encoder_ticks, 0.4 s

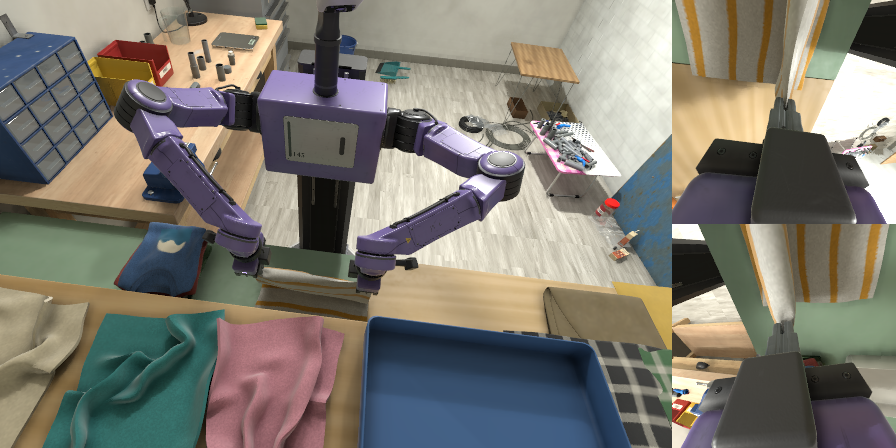R joints 123 26 51 98 -24 -88 -13, 454 -108 938, -24 0 -97, 97 1 -24, 3. L joints 108 42 70 101 -33 -106 -2, 456 164 938, -24 0 -97, -97 0 24, 4. Torso joints 716. Base. Camera 912 101 1686, -65 -3 -76, -12 99 6
3450,2340,2628,3165,1779,1047,1899,3,3274,2529,2843,3198,1669,838,2028,4,716,0,0,2048

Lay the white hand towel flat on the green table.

3349,2277,2620,3007,1790,1027,1833,0,3189,2454,2851,3039,1652,836,1951,0,717,0,0,2048
